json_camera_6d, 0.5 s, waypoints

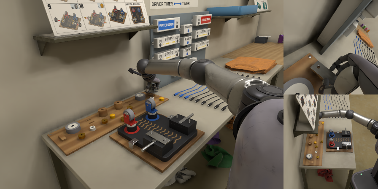R 52 -14 1025, -9 85 51, 67 -33 66, 14, tips 15 21 91, 14 56 92, 5 37 54, -8 36 48. Base. Camera 426, -5 -91 -40
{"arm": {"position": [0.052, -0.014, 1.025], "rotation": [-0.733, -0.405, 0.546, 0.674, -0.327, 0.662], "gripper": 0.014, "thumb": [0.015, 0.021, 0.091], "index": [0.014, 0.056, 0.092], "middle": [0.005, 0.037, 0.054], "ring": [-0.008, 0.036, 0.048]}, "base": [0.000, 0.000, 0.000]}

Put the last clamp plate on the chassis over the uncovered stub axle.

{"arm": {"position": [0.051, -0.032, 1.016], "rotation": [-0.733, -0.405, 0.546, 0.674, -0.327, 0.662], "gripper": 0.000, "thumb": [0.015, 0.031, 0.087], "index": [0.016, 0.046, 0.088], "middle": [0.005, 0.038, 0.054], "ring": [-0.009, 0.036, 0.048]}, "base": [0.000, 0.000, 0.000]}
